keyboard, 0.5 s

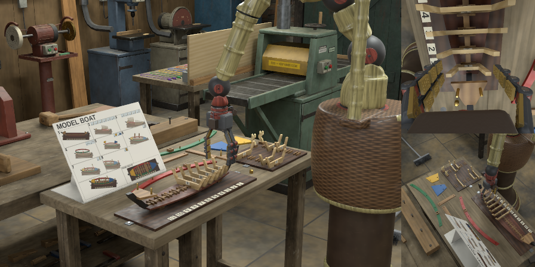R 70 741 2102, 1 100 0, -77 0 63, 96. Camera 828, 0 29 96, 100 0 0

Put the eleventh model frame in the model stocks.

> d26 r37 w32 e8 z22
